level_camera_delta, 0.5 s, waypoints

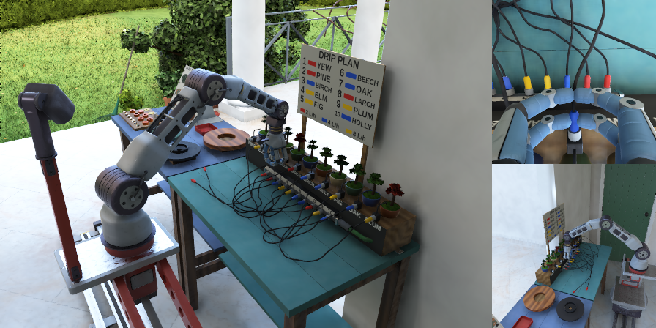R 124 794 1552, 1 100 0, -53 0 85, 0, tips 19 -6 131, 18 7 131, -18 10 130, -18 -11 130. Base. Camera 915, 0 46 89, 100 0 0

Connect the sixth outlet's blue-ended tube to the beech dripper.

R499500500500500500524t500486499i500513499m500510500r500492500 B500500500
